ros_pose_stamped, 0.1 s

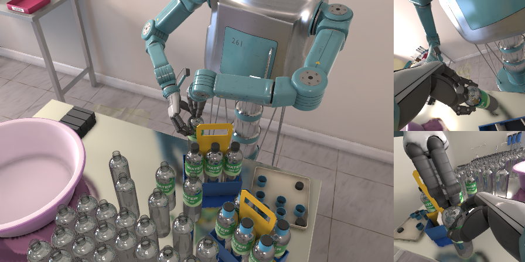R 366 -66 152, -11 82 -57, 99 13 0, 50, tips 16 15 124, 21 81 126, 4 81 125. L 365 -59 222, 1 0 -100, 64 77 0, 19, tips 15 -30 124, 22 -63 125, 4 -65 125. Base. Camera 1123 385 1003, -61 -36 -71, -52 85 2
right_pose: {position: {x: 0.3658, y: -0.0663, z: 0.1518}, orientation: {x: -0.586, y: -0.664, z: -0.305, w: 0.350}}
right_gripper: {position: 0.0505}
right_thumb: {thumb_x: 0.0159, thumb_y: 0.0151, thumb_z: 0.1243}
right_index: {index_x: 0.0208, index_y: 0.0807, index_z: 0.1256}
right_middle: {middle_x: 0.0044, middle_y: 0.0806, middle_z: 0.1255}
left_pose: {position: {x: 0.3652, y: -0.0588, z: 0.2216}, orientation: {x: 0.342, y: 0.940, z: 0.001, w: 0.002}}
left_gripper: {position: 0.0195}
left_thumb: {thumb_x: 0.0149, thumb_y: -0.0298, thumb_z: 0.1241}
left_index: {index_x: 0.0215, index_y: -0.0632, index_z: 0.1250}
left_middle: {middle_x: 0.0043, middle_y: -0.0653, middle_z: 0.1250}
base: {forward: 0.0000, left: 0.0000, turn_left: 0.000}

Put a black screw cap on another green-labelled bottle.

right_pose: {position: {x: 0.3657, y: -0.0664, z: 0.1515}, orientation: {x: -0.586, y: -0.664, z: -0.305, w: 0.350}}
right_gripper: {position: 0.0356}
right_thumb: {thumb_x: 0.0172, thumb_y: 0.0433, thumb_z: 0.1175}
right_index: {index_x: 0.0203, index_y: 0.0605, index_z: 0.1225}
right_middle: {middle_x: 0.0047, middle_y: 0.0707, middle_z: 0.1235}
left_pose: {position: {x: 0.3661, y: -0.0593, z: 0.2196}, orientation: {x: 0.537, y: 0.844, z: 0.001, w: 0.003}}
left_gripper: {position: 0.0050}
left_thumb: {thumb_x: 0.0169, thumb_y: -0.0566, thumb_z: 0.1141}
left_index: {index_x: 0.0202, index_y: -0.0464, index_z: 0.1188}
left_middle: {middle_x: 0.0049, middle_y: -0.0553, middle_z: 0.1210}
base: {forward: -0.0001, left: 0.0001, turn_left: 0.000}
